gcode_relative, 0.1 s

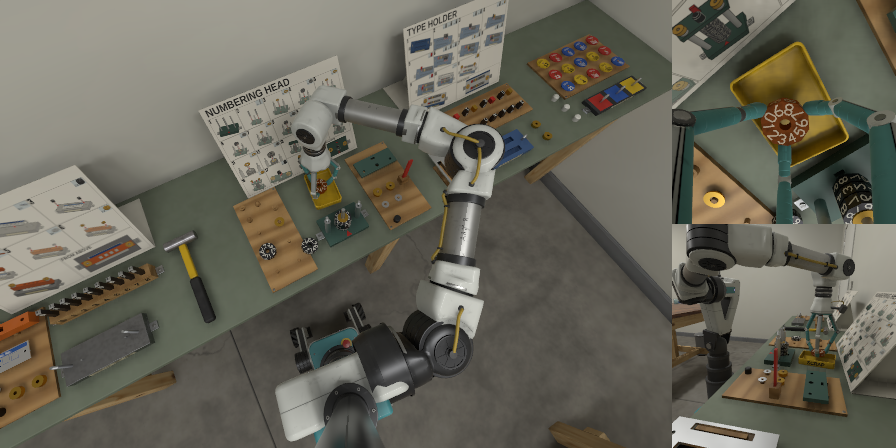R 586 -133 40, 0 0 -100, -86 -50 0, 45, tips 0 -27 199, 25 15 200, -26 16 199. Camera 143 -27 868, 34 -12 -93, -35 -94 0

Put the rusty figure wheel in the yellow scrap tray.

G91 G1 X-0.4 Y-0.5 Z-5.2 A0.0 B0.0 C0.0 S30.1
